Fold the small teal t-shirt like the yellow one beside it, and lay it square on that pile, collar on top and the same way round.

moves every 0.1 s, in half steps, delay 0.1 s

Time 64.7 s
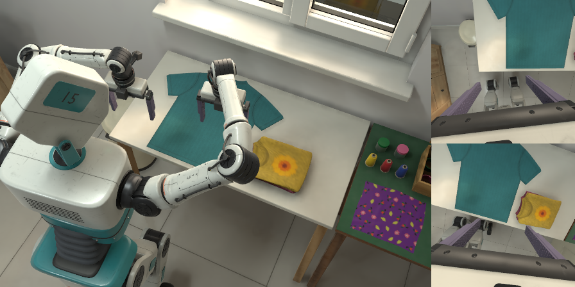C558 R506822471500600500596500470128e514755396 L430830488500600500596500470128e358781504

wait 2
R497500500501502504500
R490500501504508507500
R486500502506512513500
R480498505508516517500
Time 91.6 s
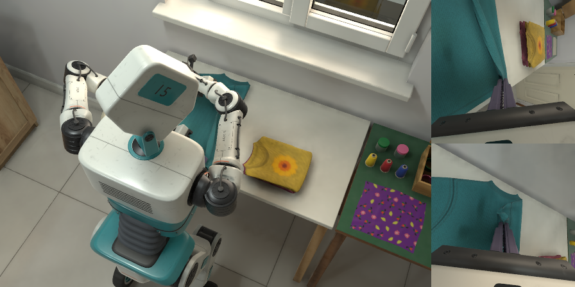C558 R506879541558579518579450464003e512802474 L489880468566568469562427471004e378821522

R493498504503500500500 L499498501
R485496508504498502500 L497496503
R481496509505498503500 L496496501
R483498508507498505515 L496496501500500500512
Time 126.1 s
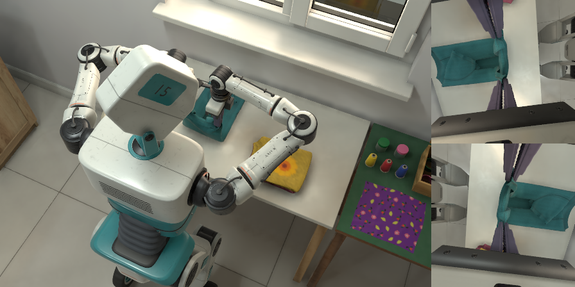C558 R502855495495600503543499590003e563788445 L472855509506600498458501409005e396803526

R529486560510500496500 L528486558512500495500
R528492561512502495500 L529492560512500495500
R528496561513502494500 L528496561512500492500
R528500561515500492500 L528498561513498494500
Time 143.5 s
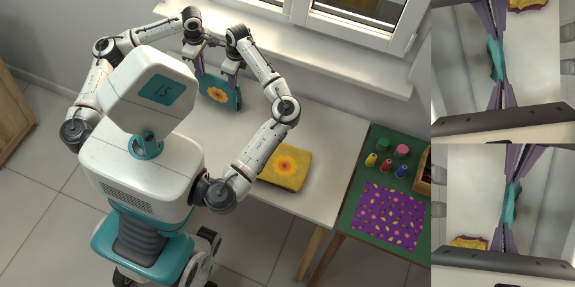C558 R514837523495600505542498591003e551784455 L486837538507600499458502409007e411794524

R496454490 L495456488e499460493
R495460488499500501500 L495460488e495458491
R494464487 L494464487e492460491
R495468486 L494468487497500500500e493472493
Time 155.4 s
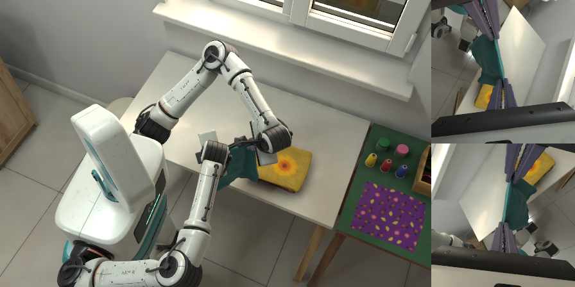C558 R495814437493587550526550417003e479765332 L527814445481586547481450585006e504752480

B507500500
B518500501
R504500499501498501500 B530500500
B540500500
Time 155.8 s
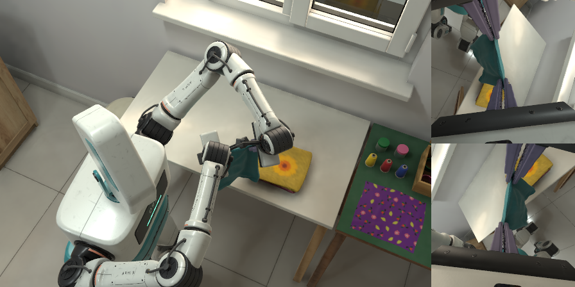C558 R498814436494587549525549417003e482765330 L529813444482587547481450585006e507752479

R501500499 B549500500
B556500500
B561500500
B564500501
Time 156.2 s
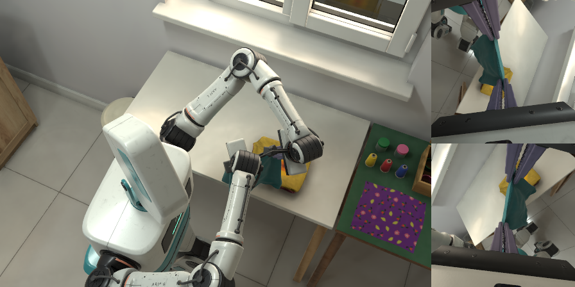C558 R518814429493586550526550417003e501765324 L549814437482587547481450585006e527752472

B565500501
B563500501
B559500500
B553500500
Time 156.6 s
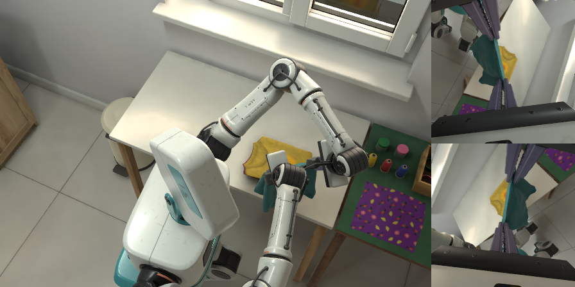C558 R545814419493586550526550417003e528765314 L576814428481586547481450585006e553752463

B546500500
B536500501
B525500501
B514500500
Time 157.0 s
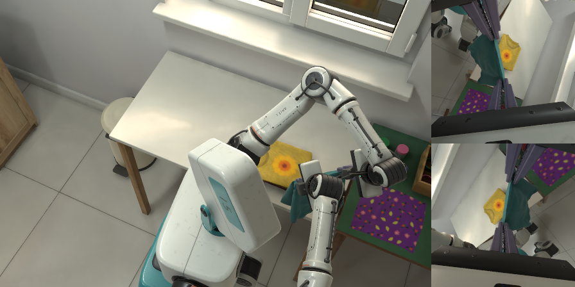C558 R564814413493586550526550417003e548765308 L595814421481586547481450585006e572752456

B505500501
B500500508
B501500519
B503500530
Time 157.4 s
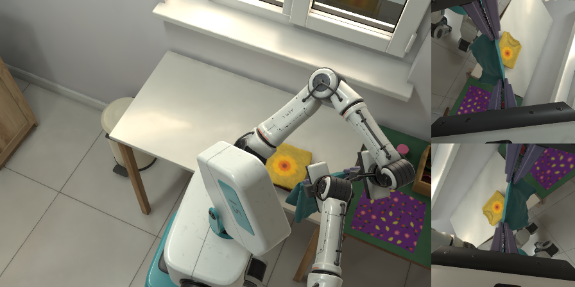C558 R567814412492586550527550418003e552765307 L598814421481586547480450584006e575752456

R501502501 L501500501 B504500539
B505500548
B506501556
B507501563
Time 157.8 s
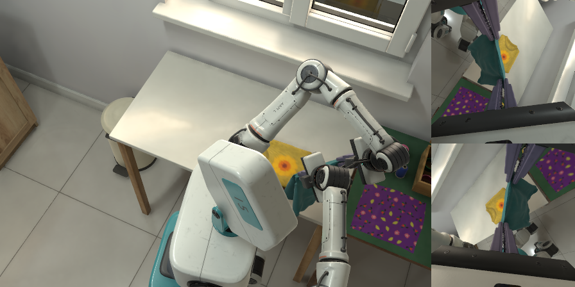C558 R563814420487586549536550421003e561765314 L593814432476586544471450582006e567752464

L500502503 B507500569
L499500501 B507500573
B507500576
L500500500500498500500 B508501579
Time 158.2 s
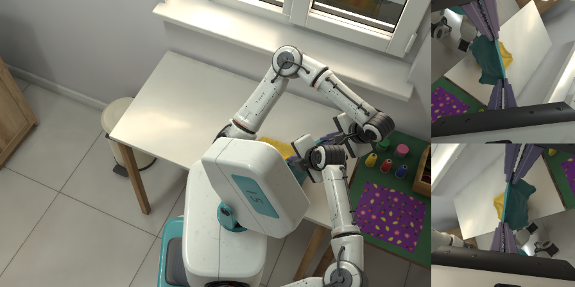C558 R556814433477586545551550430003e575765329 L582814451467587538455450574006e550752477

B508501580
R499500501 B507501578
B507500575
B507500572
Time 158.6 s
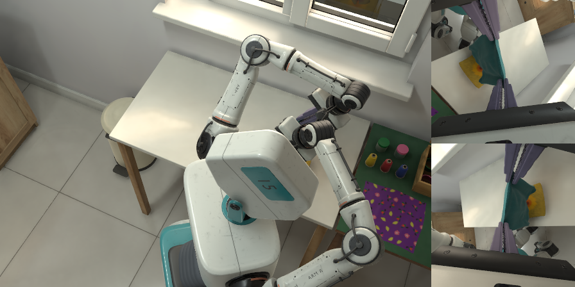C558 R544814447467586538566550444003e587765349 L565814470459587528438451561006e527752488

B507500567
B506501561
B505501554
R501498499 B504500545
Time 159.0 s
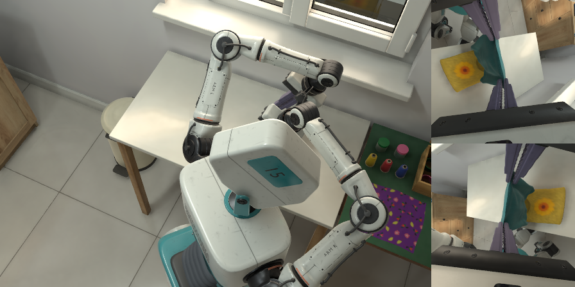C558 R531814455460586530576550459003e593765369 L547814483454587519427451547006e506752492

L501498499 B503500536
L503498497501500501500 B502500526
B502500516
R501500499
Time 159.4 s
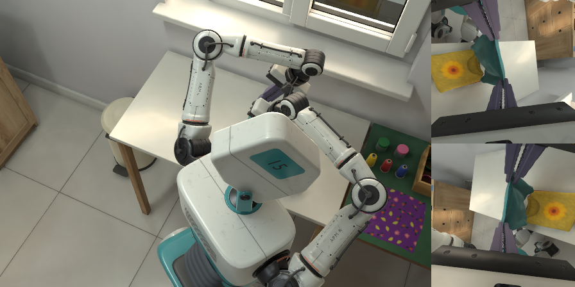C558 R523814458457586526581550468003e595765380 L536814488452586514422450538006e495752492

L503500500
hold
hold
hold
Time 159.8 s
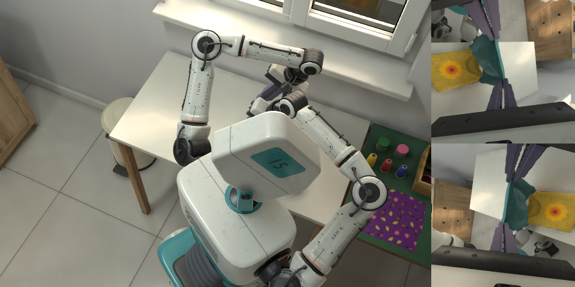C558 R523814458456586525581550469003e595765381 L536814488451586514422450537006e494752492

hold
hold
hold
hold
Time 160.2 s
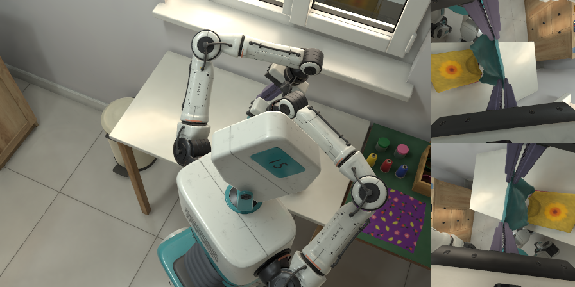C558 R523814459456586525581550469003e595765381 L535814488451586514422450537006e494752492

hold
hold
hold
hold
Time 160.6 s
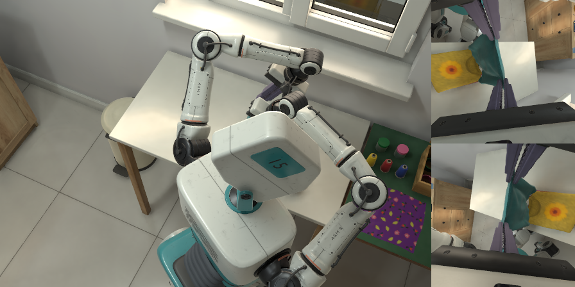C558 R523814459456586525581550469003e595765381 L535814488451586514422450537006e494752492

hold
hold
hold
hold
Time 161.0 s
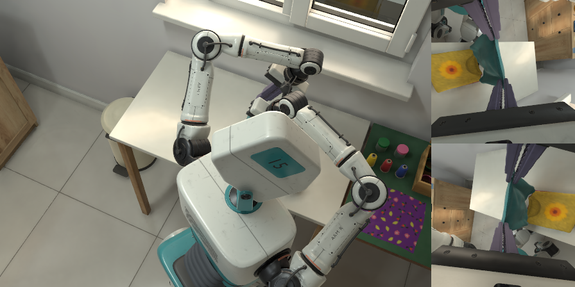C558 R523814459456586525581550469003e595765381 L535814488451586514422450537006e494752492

hold
hold
hold
R497504503 L497504503
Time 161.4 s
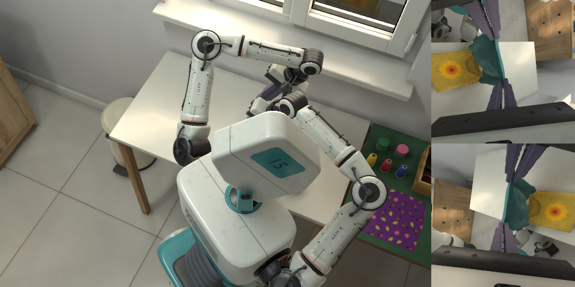C558 R523814459456586525581550469003e595765381 L535814488451586514422450537006e494752492

R493508507 L493510507
R490512509 L490514509
R490514509 L490514509
R490516509 L490514509
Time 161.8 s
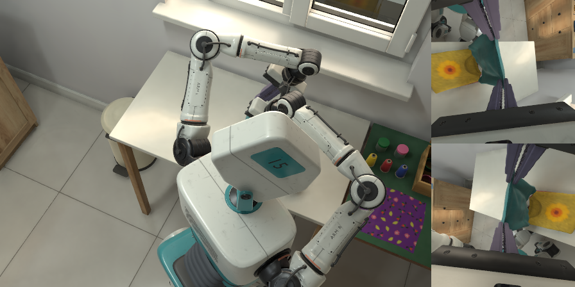C558 R521815460456586525581550469003e594766382 L534815489451586514422450537006e493753493

R490518509 L490518509
R490522509 L488522511
R491526508 L490524509
R494528508500498500500 L494528508501498499500
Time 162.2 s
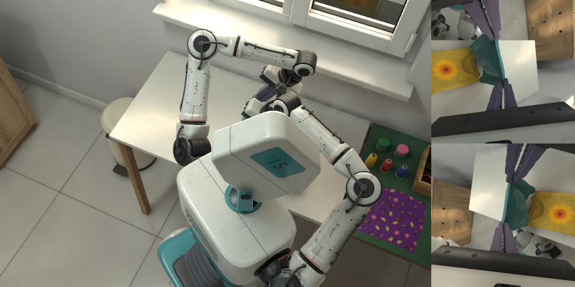C558 R519819462456586525581550469003e593768385 L532819491451586514422450537006e491756496

R497530505 L497530505e497506505
R503528503 L501528504e504504502
R510526496 L510524499
R520518493 L517518492
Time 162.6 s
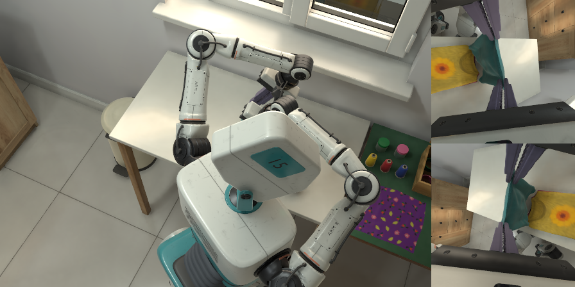C558 R518826463456586525581550470003e593771386 L531826493452586514421450536006e490757497

R526512487500498500500 L526512490500498500500
R531506486e521502481 L531506486
R535504485e521498479 L533504483
R533502483 L532502485
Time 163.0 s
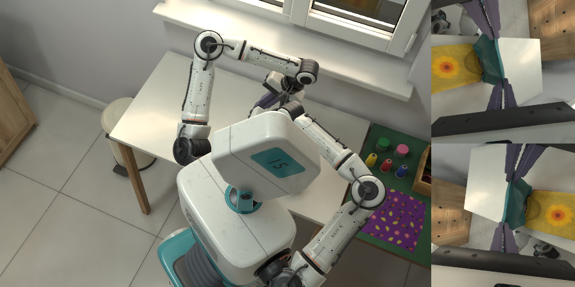C558 R524829461456586525581550470003e598772383 L536829491451586513421450536006e496758496

R531502486 L531502486
R529504487 L529504487
R529504487 L529506487
R526506487 L528508489
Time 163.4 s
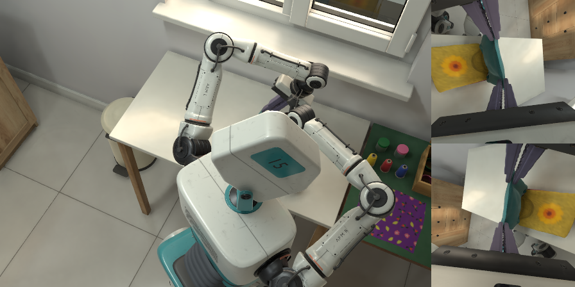C558 R531829458456586525581550470003e602773379 L543829488451586514421450536006e503757494

R523510487 L525508489e526498487
R523510490 L523510490
R522512491 L522512491
R522512491 L520512493
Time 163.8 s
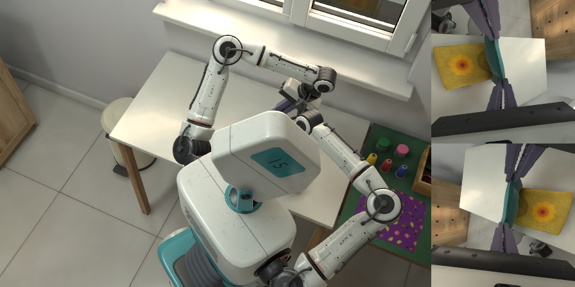C558 R536831455456586525581550470003e606775375 L548831485451586514421450536006e509758492

R519512491501500501500 L519512491
R517512492 L517512492501500501500
R515512492 L516512494
R513510494 L514510495
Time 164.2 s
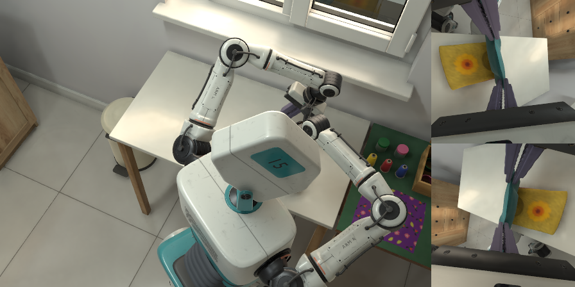C558 R540834454455586525581551471003e609778372 L553834483451586514422449536006e514759490

R512508495 L512510495
R507506496
hold
L500500500
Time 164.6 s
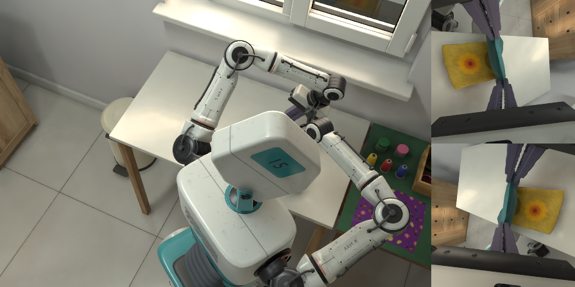C558 R543836452455586525581551471003e611779370 L555836482450586514422449536006e517760489

hold
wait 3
R507502496500500503500 L507500496501500501500
R515502492 L517502492
R522504488 L522504488
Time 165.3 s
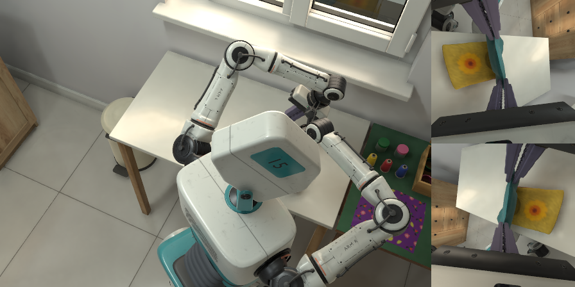C558 R543836452455586525581551470003e611780370 L555836482450586514422449536006e518761489

R525504489 L522504488e525502483
R525506489e511502479 L525504489501500501500e528504480
R526506487501498501500e513504478 L529506487e531508480
R529508487 L529510487e531512483
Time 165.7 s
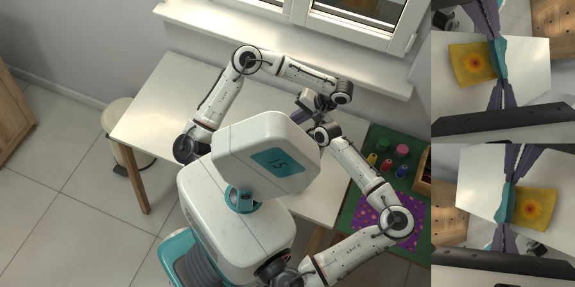C558 R548837450454585525580552470003e614781366 L561837480449585515423448536006e523762486

R531512486 L529512487500500500500e531514483
R531516486501500501500 L531516486501500501500e532516482
R528520486 L531520486e534518481
R528524486500500503500 L529524487501500501500e532520479
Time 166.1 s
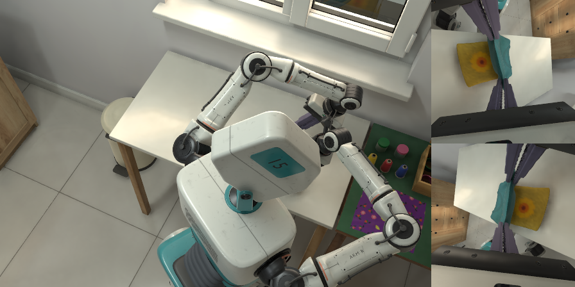C558 R555839447453584526580553471003e617784361 L567839477448584515423447535006e530765482

R529526487500500503500 L528526489
R529528487 L526530487501500501500
R526532487501500501500 L526532487501500501500
R523534490 L525534489501500501500
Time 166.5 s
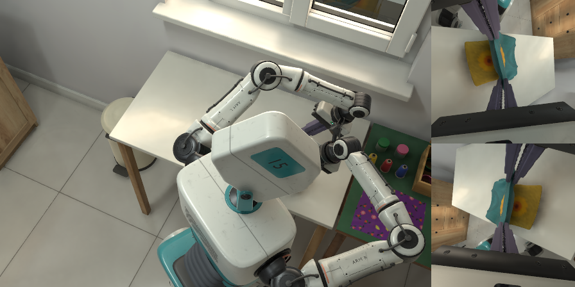C558 R561845444452583526579555472003e620789356 L573845474447583516424445535006e538770478

R522534491501500504500 L523534490501500501500
R522534491 L522534491503500503500
R520534490501498501500 L520534493
R517534492501498501500 L516536494501500501500e524524479
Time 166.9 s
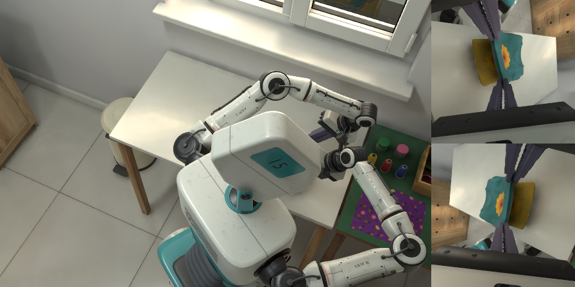C558 R566853442450582527577557472003e622795352 L578853472445582516425443535006e544777474

R516536494500500503500 L514536495501500501500
R513536494500500503500 L514534495501500501500
R512532495501500501500e502514493 L513534496501500501500
R510530496501500501500 L509532495
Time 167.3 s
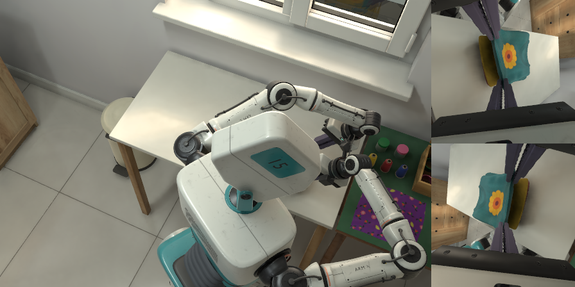C558 R570860440448581527577558473003e623800350 L582860470444581517426442534006e549783470

R507530496501500501500 L507530496501500501500
R506528497 L507528499
R506526497 L504528499
R504524499501500501500 L504522499
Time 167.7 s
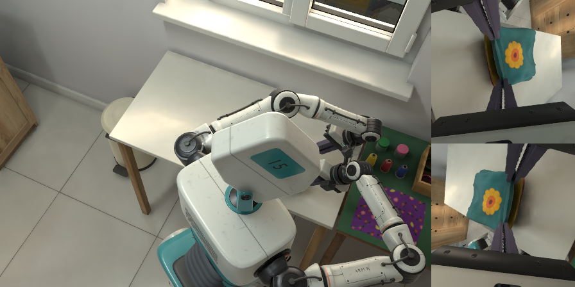C558 R571867440447580528576559473003e623804348 L584867470443580517427440534006e551790467

R503520497 L503520497501500501500
R501512499
R501506499 L500506500
hold
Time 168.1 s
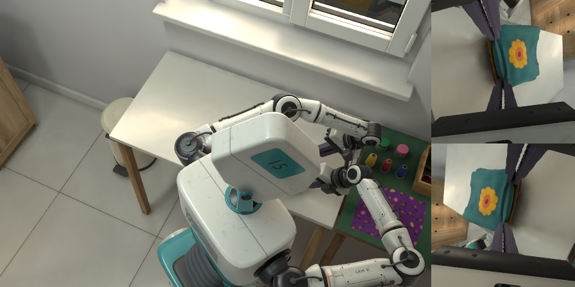C558 R572870440446579529575560474003e623806347 L584870469442579518428440533006e553793466

hold
hold
R499498499 L500498500
R499494499499500499513 L500494500497500500510
R499494499
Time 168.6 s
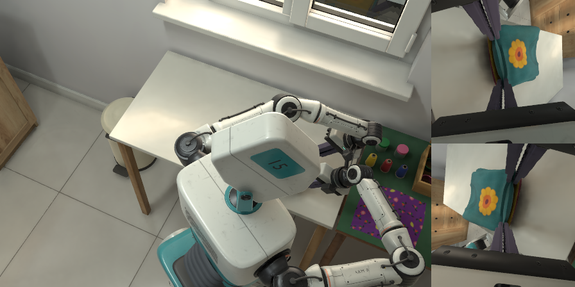C558 R572870440446579528575560474003e623806347 L584870469442579518428440534006e553793465

L499498501500500500500
hold
hold
hold
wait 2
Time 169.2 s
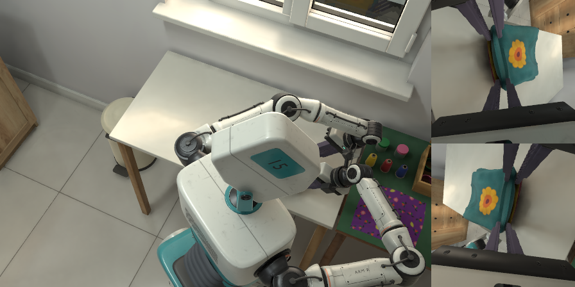C558 R572869439447580528576560474016e623806347 L584870469442580518428440534016e552793466

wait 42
R500500500500500500506 L500500500500500500506
R500496500 L500496500
R501492499 L501492499e499488496
R506488497 L503488497
R510486496500500500508 L509484495499500499504
R514480495497500497500 L515480492499500496500
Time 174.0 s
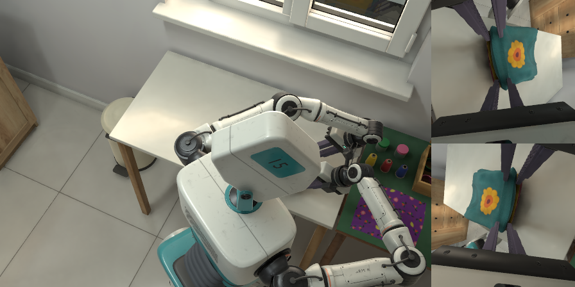C558 R572868439447580528576560474022e623805347 L585868469442580518428440534022e553791465

R516474494496500493500 L517474492499500493500
R516470491495500488500 L517470492495500488500
R516466491494502484500 L516466494492498485500
R513458494493502480500 L513458494490498480500
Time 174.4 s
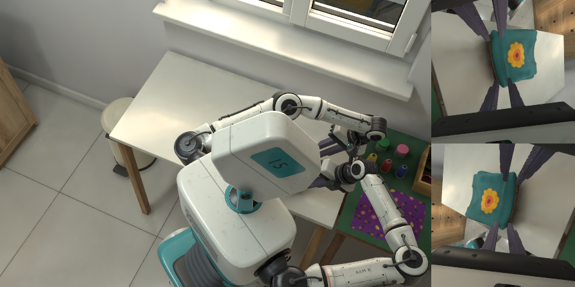C558 R576863438451583526578555472024e623800346 L588863468447583516425445535024e552788465

R507452496490502477500e486430523 L509452495490498477500e460436536
R503446500489502472500 L501446499489498472500
R496442501486500469500 L496442501487498471500
R490440504485502468500 L491438505486498469500
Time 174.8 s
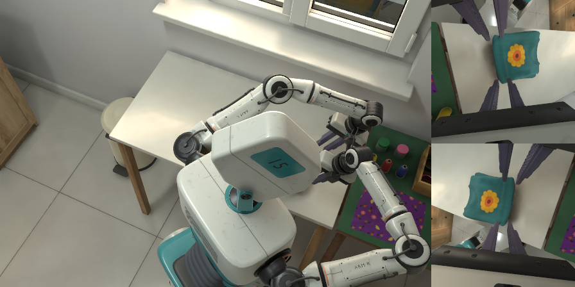C558 R578852437467592521586539467024e621786350 L590853467462592509416461537024e543775473

R487442506486502469500 L487442506486496469500
R491462505493502480500 L490462504491498481500
hold
hold
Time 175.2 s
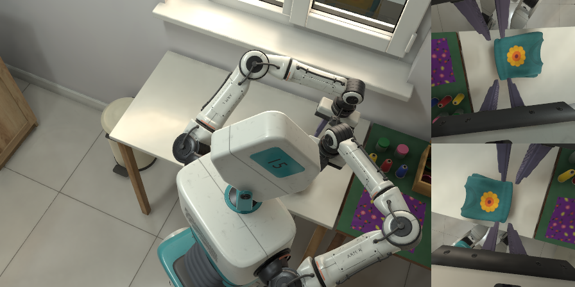C558 R575841438487598513592517464024e613772359 L588841468482598501409483538024e528765485

hold
R495496491500498500508 L496496496499498499508
R494490481499496499523 L493490490499496499523e490486498
R493484471 L491484481500496497500
